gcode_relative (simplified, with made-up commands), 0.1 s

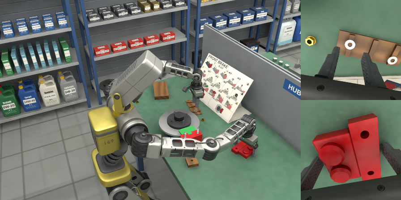R 628 -233 16, 13 4 -99, -28 96 0, 107. L 558 179 73, 0 0 -100, 18 98 0, 40. Base. Camera -223 -1075 1149, 29 76 -58, 92 -39 -5

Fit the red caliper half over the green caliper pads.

T1 G91 G1 X-0.1 Y0.0 Z-0.6 A0.0 B0.0 C0.0 S79.6
